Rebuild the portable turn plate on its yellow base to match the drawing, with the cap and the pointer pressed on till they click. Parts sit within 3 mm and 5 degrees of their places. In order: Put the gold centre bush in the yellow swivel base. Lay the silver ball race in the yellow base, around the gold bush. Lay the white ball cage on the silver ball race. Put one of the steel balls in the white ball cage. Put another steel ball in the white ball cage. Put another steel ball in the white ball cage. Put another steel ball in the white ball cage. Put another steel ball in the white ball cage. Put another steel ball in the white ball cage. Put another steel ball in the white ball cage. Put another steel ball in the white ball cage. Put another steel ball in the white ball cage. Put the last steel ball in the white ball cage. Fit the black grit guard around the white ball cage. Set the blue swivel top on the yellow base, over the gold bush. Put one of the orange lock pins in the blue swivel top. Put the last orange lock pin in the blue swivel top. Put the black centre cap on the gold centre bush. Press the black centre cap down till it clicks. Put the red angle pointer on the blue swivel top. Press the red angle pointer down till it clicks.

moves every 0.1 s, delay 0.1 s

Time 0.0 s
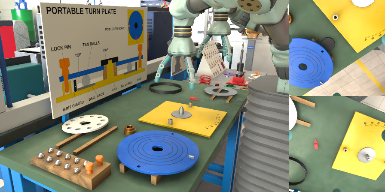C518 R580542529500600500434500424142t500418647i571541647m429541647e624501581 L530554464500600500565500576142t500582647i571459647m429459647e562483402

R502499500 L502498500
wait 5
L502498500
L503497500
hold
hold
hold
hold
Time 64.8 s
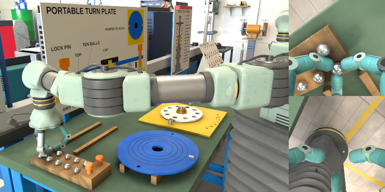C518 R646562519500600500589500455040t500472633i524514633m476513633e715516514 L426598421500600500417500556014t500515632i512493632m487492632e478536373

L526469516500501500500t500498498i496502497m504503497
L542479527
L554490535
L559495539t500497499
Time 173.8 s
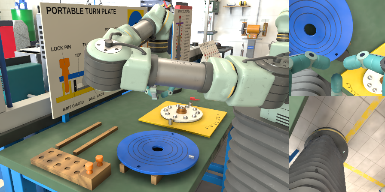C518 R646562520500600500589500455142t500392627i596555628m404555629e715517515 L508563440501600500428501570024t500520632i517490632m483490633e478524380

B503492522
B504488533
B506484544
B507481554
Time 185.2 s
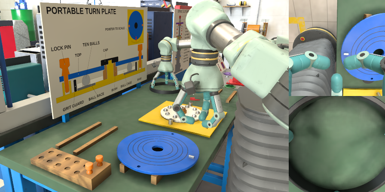C518 R531600606500600499595500533142t500420646i574542645m426543644e596533579 L531563391501600500400501500024t500520632i517490632m483490633e552524326

R502487499
R501476499
R501467498i511504494
R502458489
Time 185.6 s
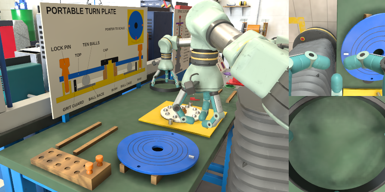C518 R531594606500600499595500533142t500420646i574543645m426543644e596530579 L531563391501600500400501500024t500520632i517490632m483490633e552524326

R503455477
R505465459
R506479444500501499500m487506493
R507491434
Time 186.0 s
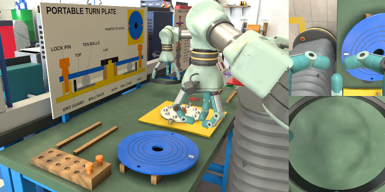C518 R531583595500600500595500533142t500421647i574543645m426543644e601524581 L531563391501600500400501500024t500520632i517490632m483490633e552524326

R508497430
R508498429500501500500t500495498
R508498428m487506492
R508498428499501500500
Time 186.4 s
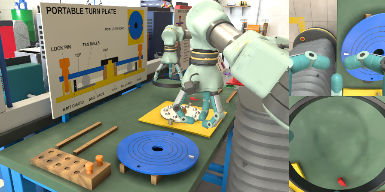C518 R533582576500600500595499532142t500421647i574543645m426543645e603523582 L531563391501600500400501500024t500520632i517490632m483490633e552524326

R508498428499501500500
R508499428
R507499428499501500500
R507499428
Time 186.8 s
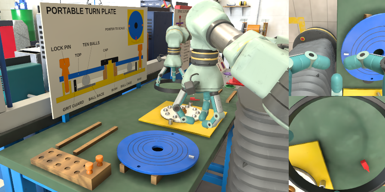C518 R535582553500600500595500530142t500421647i574543645m426543645e601523581 L531563391501600500400501500024t500520632i517490632m483490633e551524326

R507498429499501500500
R508499429
R508499429500501500500
R508499429500501500500
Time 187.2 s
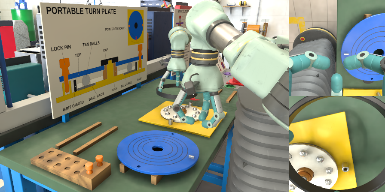C518 R537582530500600500596500529142t500421647i574543645m426543645e592524576 L531563391501600500400501500024t500520632i517490632m483490633e551524326

R508499430
R507505436499501500500
R506511446
R505516463m487506491
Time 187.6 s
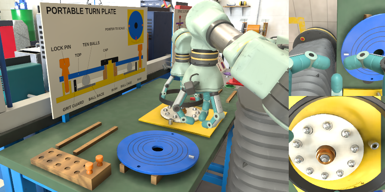C518 R538583508500600500596500528142t500421647i574543645m426543645e580525567 L531563390501600500400501500024t500520632i517490632m483490633e551524326

R504518479i511504493
R503514492
R502508498
hold
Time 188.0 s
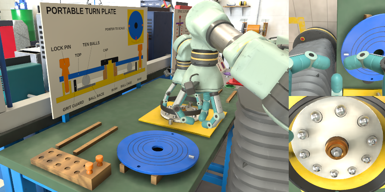C518 R539589500500600500596500528142t500421647i574543644m426543644e574529562 L531563391501600500400501500024t500520632i517490632m483490633e551524326

Rm488506493
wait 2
Ri511503495
Rm487505493
R501499502
hold
Rm487505493
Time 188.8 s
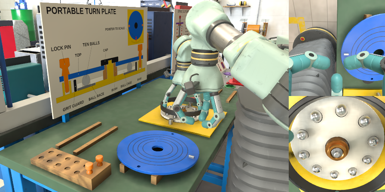C518 R539589500500600499596500528142t500421647i574543644m426543644e574530562 L531563390501600500400501500024t500520632i517490632m483490633e552524326

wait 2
R501499501
R499501501
R498503501m488505493
R498505500
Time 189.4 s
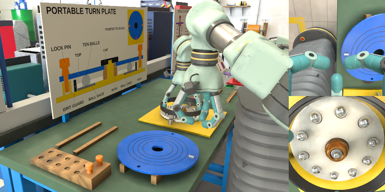C518 R539590501500600499596500528142t500421646i574543644m426543644e574530562 L531563390501600500400501500024t500520632i517490632m483490633e552524326

R499506500
R500506500
R501506501
R501506501
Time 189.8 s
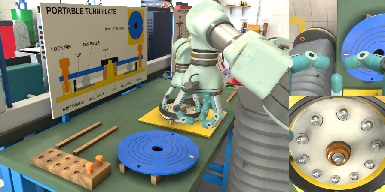C518 R538592500500600499596500528142t500421646i574543644m426543644e574531561 L531563390501600500400501500024t500520632i517490632m483490633e552524326

R501506501
R501506501
R501506500
R501507500
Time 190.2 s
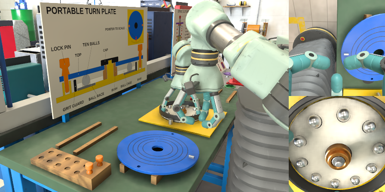C518 R538594501500600499596500528142t500421646i574543644m426543644e573533561 L531563390501600500400501500024t500520632i517490632m483490633e552524326

R501507500
R502505501i512504494
R502503501
R501499501
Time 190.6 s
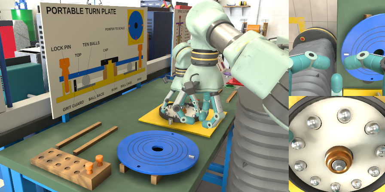C518 R538596500500600499596501528142t500420646i574543645m426543644e573534561 L531563390501600501400501500024t500520632i517490632m483490633e552524326

R501498501
Rt500496499i511504494
hold
hold
hold
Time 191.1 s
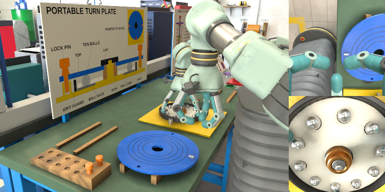C518 R538596501500600499596500528142t500421647i574543645m426543644e573534562 L531563390501600500400501500024t500520632i517490632m483490633e551524326

hold
R502498501t500498500i505501498m491503496
R503498501t500501500i497498500m501499501
Ri495497501m504498502
Rt500499500i497499501m503498501
Rt500509502i487493505m514492505
Rt500513503i482490506m518490506
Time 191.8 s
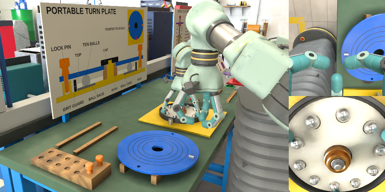C518 R538596501500600499596500528142t500421647i570540646m428542646e574534562 L531563390501600500400501500024t500520632i517490632m483490633e551524326

Rt500510502i488493504m513493505
Rt500496499i505503498m500499500
Ri510506495
Rt500495498i511507495m500499499
